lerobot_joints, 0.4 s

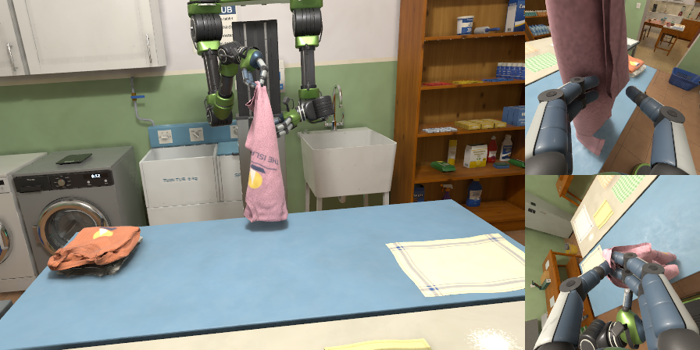R joints -18 6 139 21 -65 138, 563 -37 1363, 74 16 -65, -35 -74 -57, 0, tips 0 -6 145, 12 6 147, -12 3 147. L joints -2 -1 106 79 -99 25, 513 -12 1190, 52 -80 -30, -84 -54 0, 38, tips 0 28 145, 12 -27 146, -12 -27 146. Torso joints 837. Base. Camera 1842 -119 1458, -95 6 -31, 8 100 -6
{"right_j1.pos": -18.3, "right_j2.pos": 6.2, "right_j3.pos": 138.7, "right_j4.pos": 20.8, "right_j5.pos": -64.6, "right_j6.pos": 138.0, "right_grip.pos": 0, "right_thumb_x.pos": 0.0, "right_thumb_y.pos": -5.6, "right_thumb_z.pos": 145.3, "right_index_x.pos": 11.5, "right_index_y.pos": 6.1, "right_index_z.pos": 147.4, "right_middle_x.pos": -11.5, "right_middle_y.pos": 2.6, "right_middle_z.pos": 146.6, "left_j1.pos": -2.4, "left_j2.pos": -0.6, "left_j3.pos": 105.6, "left_j4.pos": 78.8, "left_j5.pos": -99.0, "left_j6.pos": 24.6, "left_grip.pos": 30, "left_thumb_x.pos": 0.0, "left_thumb_y.pos": 27.8, "left_thumb_z.pos": 145.4, "left_index_x.pos": 11.5, "left_index_y.pos": -27.0, "left_index_z.pos": 146.5, "left_middle_x.pos": -11.5, "left_middle_y.pos": -26.9, "left_middle_z.pos": 146.4, "t1.pos": 837.5, "forward.pos": 0.0, "left.pos": 0.0, "turn_left.pos": 0.0}

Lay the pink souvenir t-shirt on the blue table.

{"right_j1.pos": -18.3, "right_j2.pos": 6.2, "right_j3.pos": 138.8, "right_j4.pos": 20.9, "right_j5.pos": -64.6, "right_j6.pos": 138.0, "right_grip.pos": 0, "right_thumb_x.pos": 0.0, "right_thumb_y.pos": 21.2, "right_thumb_z.pos": 128.9, "right_index_x.pos": 11.5, "right_index_y.pos": -17.6, "right_index_z.pos": 134.6, "right_middle_x.pos": -11.5, "right_middle_y.pos": -17.8, "right_middle_z.pos": 135.1, "left_j1.pos": -4.4, "left_j2.pos": 0.1, "left_j3.pos": 104.6, "left_j4.pos": 78.3, "left_j5.pos": -97.0, "left_j6.pos": 24.7, "left_grip.pos": 30, "left_thumb_x.pos": 0.0, "left_thumb_y.pos": 28.1, "left_thumb_z.pos": 145.4, "left_index_x.pos": 11.5, "left_index_y.pos": -27.3, "left_index_z.pos": 147.0, "left_middle_x.pos": -11.5, "left_middle_y.pos": -26.5, "left_middle_z.pos": 146.5, "t1.pos": 837.5, "forward.pos": 0.0, "left.pos": 0.0, "turn_left.pos": 0.0}
